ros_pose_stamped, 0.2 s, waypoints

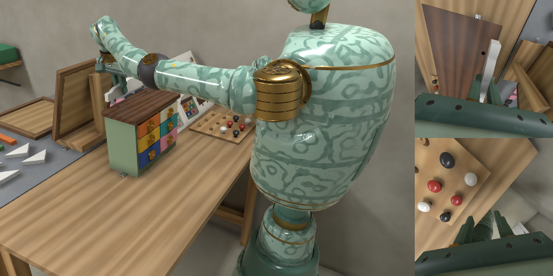R 292 -379 99, -10 2 -100, -58 -81 4, 45. L 633 94 279, 3 -25 -97, 100 8 1, 13. Base. Camera -162 887 716, 43 -76 -49, -86 -51 5
right_pose: {position: {x: 0.2920, y: -0.3788, z: 0.0993}, orientation: {x: 0.951, y: -0.304, z: -0.049, w: 0.006}}
right_gripper: {position: 0.0452}
left_pose: {position: {x: 0.6332, y: 0.0937, z: 0.2794}, orientation: {x: 0.672, y: 0.730, z: -0.083, w: 0.096}}
left_gripper: {position: 0.0134}
base: {forward: 0.0000, left: 0.0000, turn_left: 0.000}

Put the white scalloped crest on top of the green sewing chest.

right_pose: {position: {x: 0.2920, y: -0.3781, z: 0.0997}, orientation: {x: 0.951, y: -0.304, z: -0.049, w: 0.006}}
left_pose: {position: {x: 0.6224, y: 0.0941, z: 0.2698}, orientation: {x: 0.672, y: 0.729, z: -0.086, w: 0.097}}
left_gripper: {position: 0.0000}
base: {forward: 0.0001, left: 0.0001, turn_left: 0.000}
